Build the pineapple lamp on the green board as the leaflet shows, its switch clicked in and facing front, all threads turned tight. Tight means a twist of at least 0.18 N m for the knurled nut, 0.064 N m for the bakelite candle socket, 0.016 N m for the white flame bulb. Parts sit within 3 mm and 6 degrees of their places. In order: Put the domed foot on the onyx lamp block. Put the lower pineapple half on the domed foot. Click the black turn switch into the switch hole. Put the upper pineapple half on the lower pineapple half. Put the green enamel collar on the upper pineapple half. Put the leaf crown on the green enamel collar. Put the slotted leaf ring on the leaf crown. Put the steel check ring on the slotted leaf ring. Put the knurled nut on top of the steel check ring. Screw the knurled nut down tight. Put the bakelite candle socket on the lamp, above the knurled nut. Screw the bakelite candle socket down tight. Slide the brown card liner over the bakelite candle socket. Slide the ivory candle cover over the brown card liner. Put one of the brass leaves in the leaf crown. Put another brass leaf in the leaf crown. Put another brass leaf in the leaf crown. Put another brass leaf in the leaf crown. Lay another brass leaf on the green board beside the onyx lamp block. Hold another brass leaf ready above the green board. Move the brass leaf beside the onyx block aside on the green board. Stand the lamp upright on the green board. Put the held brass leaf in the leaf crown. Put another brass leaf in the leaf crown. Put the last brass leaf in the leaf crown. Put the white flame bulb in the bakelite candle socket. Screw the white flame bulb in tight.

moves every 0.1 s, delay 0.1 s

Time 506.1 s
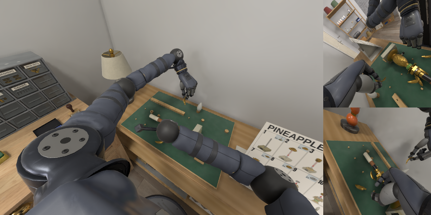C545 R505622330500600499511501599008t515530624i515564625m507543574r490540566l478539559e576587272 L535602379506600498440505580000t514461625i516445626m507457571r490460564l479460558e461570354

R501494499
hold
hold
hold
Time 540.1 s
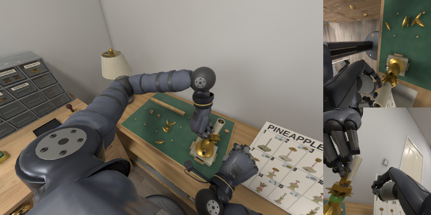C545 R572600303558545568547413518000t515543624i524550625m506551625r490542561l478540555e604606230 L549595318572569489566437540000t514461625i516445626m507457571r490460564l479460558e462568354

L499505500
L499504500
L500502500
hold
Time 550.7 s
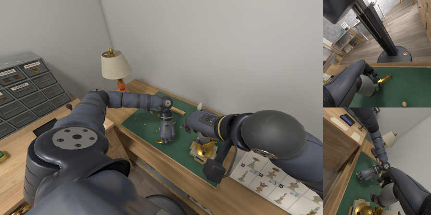C545 R528583305509598517438492578015t515525625i515568626m506544574r490540566l479539559e606576256 L504645334500600499495501600000t515463623i516443624m507456566r490459559l479459553e433578346

Lt500499500i500501500
Lm500500501r500500501
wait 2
Li500501500
hold
Lt500499500
hold
Li500502499
hold
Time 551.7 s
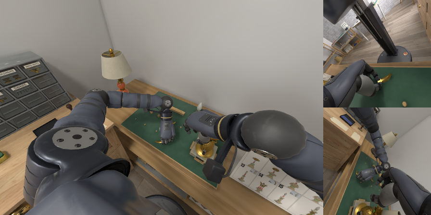C545 R528583305509598517438492578015t515525625i515568626m506544574r490540566l479539559e606576256 L504645334500600499495500600000t515463623i516443625m507456568r490459560l478459554e433578346

hold
Lt500498500i500501500
hold
hold
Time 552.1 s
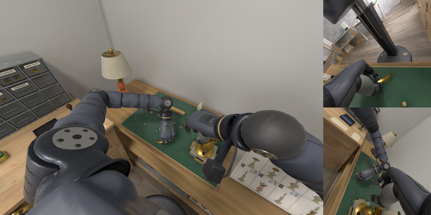C545 R528583305509598517438492578015t515525625i515568626m506544574r490540566l479539559e606576256 L504645334500600500495500600000t515463624i516443624m507456568r490459560l478459554e433578346

hold
Lt500498499
hold
L500499500i500502500
hold
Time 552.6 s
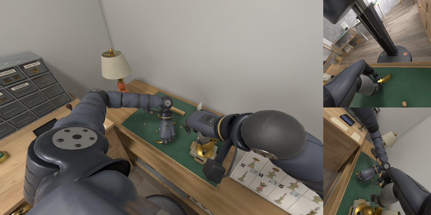C545 R528583305509598517438492578015t515525625i515568626m506544574r490540566l479539559e606576256 L504645334500600500495500600000t515462623i516443625m507456568r490459560l478459554e433578346

hold
Lt500498500i500503499
L500499500
hold
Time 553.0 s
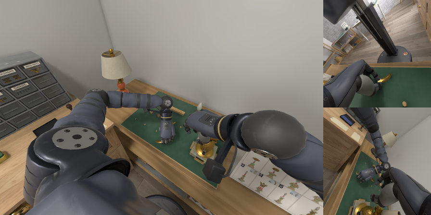C545 R528583305509598517438492578015t515525625i515568626m506544574r490540566l479539559e606576256 L504645334500600499495500600000t515462623i516444625m507456568r490459560l478459554e433578346

Lt500496499
L500499499
Li501503499r500500499
L500499500m500500499
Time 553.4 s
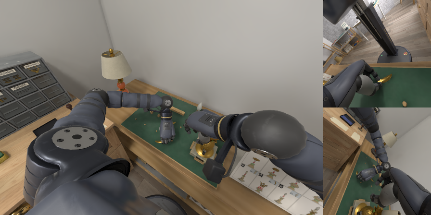C545 R528583305509598517438492578015t515525625i515568626m506544574r490540566l479539559e606576256 L504644334500600499495500600000t515462624i516444625m507456568r490459560l478459554e433578346

Li501504499
Lt501496499
Ll501500499
Lr500499499
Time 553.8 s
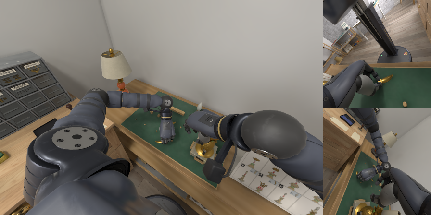C545 R528583305509598517438492578015t515525625i515568626m506544574r490540566l479539559e606576256 L504644334500600500495500600000t515462624i517444625m507456567r490459560l478459554e432578346

Lt501494498i500506498m500500499
Lt501493498i501507498m500499498r500499498l500500499
Lt501492497m500500497r500499498l500499498
L500499500i501508497m500500497r500499498
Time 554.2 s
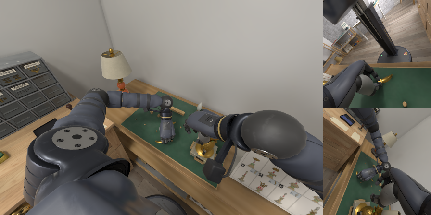C545 R528583305509598517438492578015t515525625i515568626m506544574r490540566l479539559e606576256 L504644334500600500495500600000t515461624i516444625m507456566r490458559l479459553e432578346

L500498500m500500498r500499498
L500495500t501492498i501509497l500500499
L500491500
L500486500
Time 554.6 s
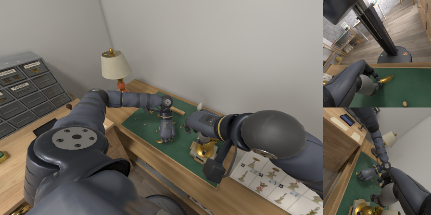C545 R528583305509598517438492578015t515525625i515568626m506544574r490540566l479539559e606576256 L504643334500600500495500600000t515459623i517447624m507455563r490457556l478458551e432578346

L500482499t501493498i501507498
L500480499t500501501i500499501m499501511r500503510l501503509
L500487500t500499501i500501501
Lt500500501
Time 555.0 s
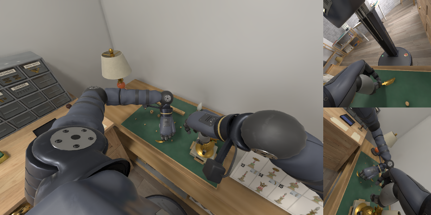C545 R528583305509598517438492578015t515525625i515568626m506544574r490540566l479539559e606576256 L504636334500600500495500600000t515459624i517447625m507456566r490458558l478460553e431575347

L500500500t501496498i501505498m500500502r500500502l500499501
Lt501491497i502509497m500500498r500500498l500500499
Lt500495498i500502499r500500498l500500498
Lt499512503i498483503m500500499l500500499
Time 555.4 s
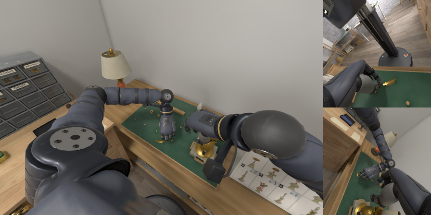C545 R528583305509598517438492578015t515525625i515568626m506544574r490540566l479539559e606576256 L504635334500600500495500600000t515459624i517448625m506457573r490460565l479461559e431575347

Lt500527504i498466503m500500501r500500501
Lt501541502i498456499m500500502l500500501
Lt501539498i500468497m500500502r500500502
Lt500528495i500483496l500500501
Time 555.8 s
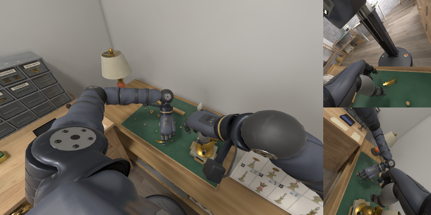C545 R528583305509598517438492578015t515525625i515568626m506544574r490540566l479539559e606576256 L504635334500600500495500600042t515491628i515410628m506457573r490460565l478461559e431575347

Li501488497
hold
Lt500503499i500494498
Lt500489501i500507501
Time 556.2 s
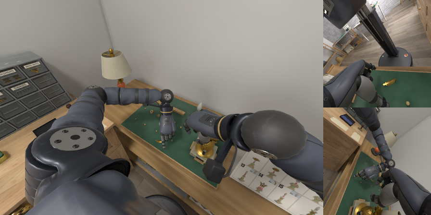C545 R528583305509598517438492578015t515525625i515568626m506544574r490540566l479539559e606576256 L504635334500600500495500600069t515511623i516397625m506457574r490460566l478461559e431575347

L499500500500501500500t500484500i499512501
L498500499500502500500t500484496i500511500
L497500499500503500500t500488490
Lt500488484i500508489
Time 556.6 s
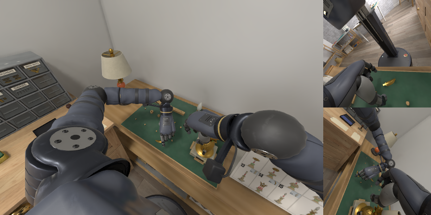C545 R528583305509598517438492578015t515525625i515568626m506544574r490540566l479539559e606576256 L504635334500600499497500600048t515496623i515409626m506457574r490460566l478461559e431575347

L498500500500502500500t501490487i501511482
L498499500500502500500t501488492i501510484
L498499500501502500500t501490497i501509492
L498500499501502500500t500495499i501510498
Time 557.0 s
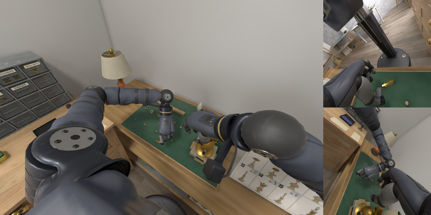C545 R528583305509598517438492578015t515525625i515568626m506544574r490540566l479539559e606576256 L503635334500600500501500600025t517480607i516423608m506457574r490460566l478461559e431575347

L497500499500502500500t500499500i501505500
L497500500500503500500i501505500
L498500500
L499500499500502500500t501497500
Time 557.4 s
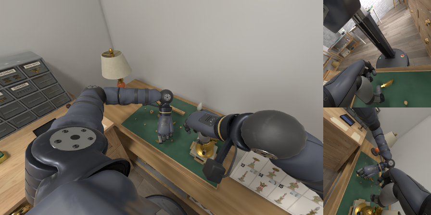C545 R528583305509598517438492578015t515525625i515568626m506544574r490540566l479539559e606576256 L501635334500600500504500600018t517477607i517430608m506457574r490460566l478461559e431575347

Lt500499499i500502499
Lt500499500i499500500
Li500501500
Lt500497499i500503499m500500498r500500498l501500499
Lt500499500i500499500m500499500r500499500l501500500
L500501500t500499500i500499500m500500501r500500501
L500504500m500500501l500500501
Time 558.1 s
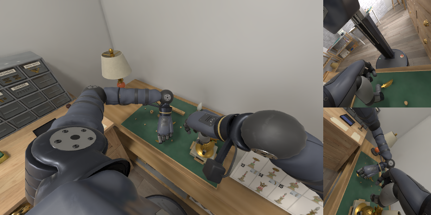C545 R528583305509598517438492578015t515525625i515568626m506544574r490540566l479539559e606576256 L501635334500600500505500600014t517474606i517433607m506456573r490460565l479461559e431575347

L500507500
L500508500
L500508500
L500508500
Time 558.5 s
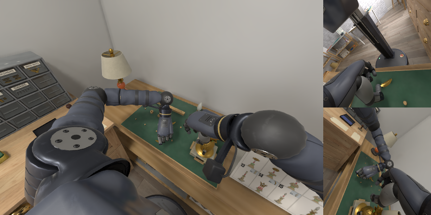C545 R528583305509598517438492578015t515525625i515568626m506544574r490540566l479539559e606576256 L501638334500600500506500600014t517473606i517433607m506457574r490460566l479461560e431576347

L500508500
L500508500
L500506499
L500503499
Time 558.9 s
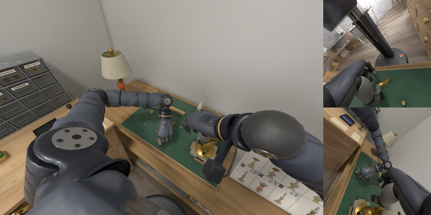C545 R528583305509598517438492578015t515525625i515568626m506544574r490540566l479539559e606576256 L501641334500600500505500600014t517473606i517433607m506457574r490460566l479461560e432577346

hold
L500500500
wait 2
L499505501
L499510502500499500500
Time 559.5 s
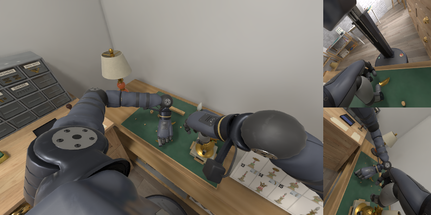C545 R528583305509598517438492578015t515525625i515568626m506544574r490540566l479539559e606576256 L501642334500600500505500600014t517473606i517433607m506457574r490460566l479461560e432577346

L500513502
L500513501
L500512500
L500509500
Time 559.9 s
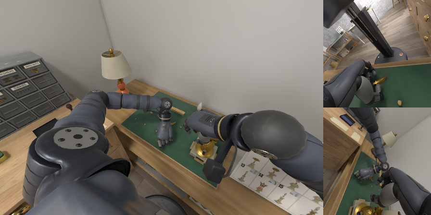C545 R528583305509598517438492578015t515525625i515568626m506544574r490540566l479539559e606576256 L501647335500600500505500600014t517473606i517433607m506457574r490460566l479461560e432579346

L500504500
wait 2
L500500500
L500501500
hold
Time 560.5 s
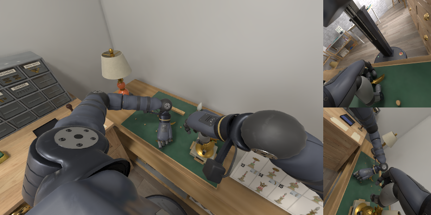C545 R528583305509598517438492578015t515525625i515568626m506544574r490540566l479539559e606576256 L501649335500600500505500600014t517473606i517433607m506457574r490460566l479461560e433580346

hold
L500501500
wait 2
Lt501496500i500503501
L500501500t501495500i500504501
Li500504501
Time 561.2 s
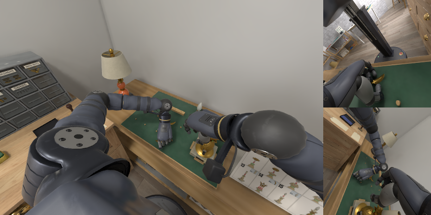C545 R528583305509598517438492578015t515525625i515568626m506544574r490540566l479539559e606576256 L501649335500600500505500600012t517472606i517433607m506457574r490460566l479461560e433580346

Li500505500
Lt500499500i501505500
Lt500499500i501505500
Lt500498500i501505500
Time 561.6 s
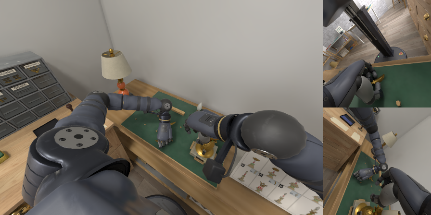C545 R528583305509598517438492578015t515525625i515568626m506544574r490540566l479539559e606576256 L501650335500600500505500600006t518468606i518438607m506457574r490460566l479461560e433580346

Lt500497500
Lt500497500i500504500
Lt500501500i499500500
Lt500499499i500502499m500500499r500500498l500500499
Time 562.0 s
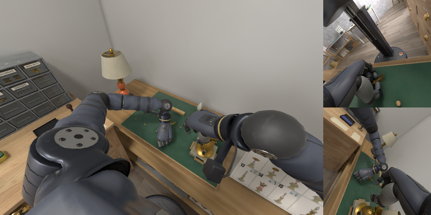C545 R528583305509598517438492578015t515525625i515568626m506544574r490540566l479539559e606576256 L501649335500600500505500600003t518467607i518441608m506457574r490460566l479461560e433580346

Lt500498498m500500497r500500497l500500497
Li500503499
Lm500500497r500500497l501500497
Lm500500497r500500497
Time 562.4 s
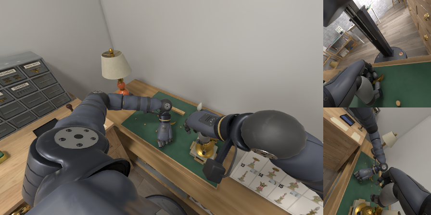C545 R528583305509598517438492578015t515525625i515568626m506544574r490540566l479539559e606576256 L501650335500600500505500600003t518467606i518441607m506457571r490460564l479461557e433580346

Lm500500497r500500497l500499498
Lm500500497r500499498
Ll500499499
L500500501
L500499501m500499499r499499499l500499499
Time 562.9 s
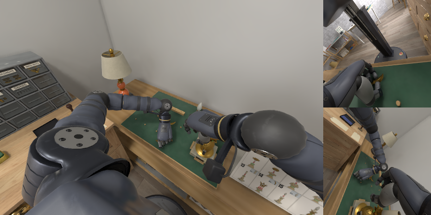C545 R528583305509598517438492578015t515525625i515568626m506544574r490540566l479539559e606576256 L501650335500600500505500600003t518467606i518441607m506457567r491459560l479460555e433580346

L500497500
L500495500
L500492500t500498499i500503499
L500490500t500498500
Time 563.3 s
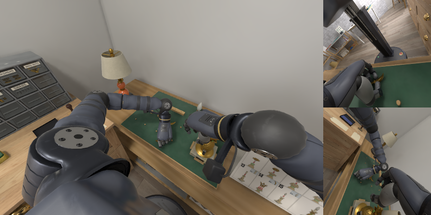C545 R528583305509598517438492578015t515525625i515568626m506544574r490540566l479539559e606576256 L501648335500600500505500600001t518466605i519443607m506456566r490459559l478459554e432580346

L500485500i500502500
L500485500t500497501i500503501m500501508r500501507l501502506
Lt500497501i500503501
Lt500497501i500504501
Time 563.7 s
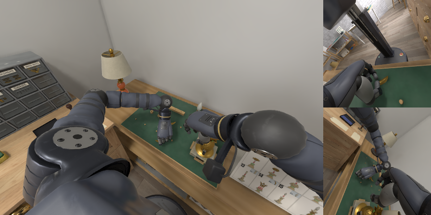C545 R528583305509598517438492578015t515525625i515568626m506544574r490540566l479539559e606576256 L501643335500600500505500600000t518463606i519445607m506456568r490459561l478460555e431578346

Lt500496500
L500499500t500506500i499492500
L500497500t500512501i499486499
L500496500i499487499
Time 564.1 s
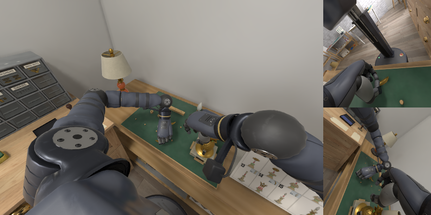C545 R528583305509598517438492578015t515525625i515568626m506544574r490540566l479539559e606576256 L501642335500600500505500600000t518463606i518443608m506457574r490460566l479461560e431578346

L500496500i499493500
L500496500t500502499
hold
L500499500
